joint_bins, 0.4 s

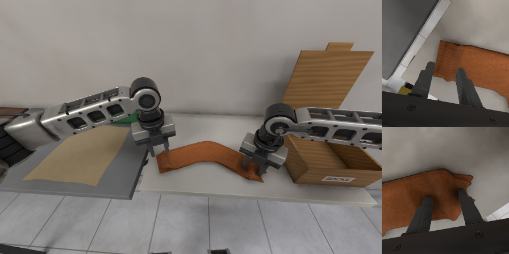R joints 82 58 -97 121 -101 81 -79, 363 -218 796, 0 0 -100, -60 -80 0, 40. L joints 73 30 -75 106 77 -99 91, 411 89 843, 1 0 -100, 32 -95 0, 36. Torso joints 329. Base. Head -2 42. Camera 123 -3 1208, 74 -3 -67, -4 -100 0

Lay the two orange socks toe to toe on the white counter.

128 116 130 119 130 129 130 47 128 128 128 128 128 128 128 83 128 128 128 128 128 128
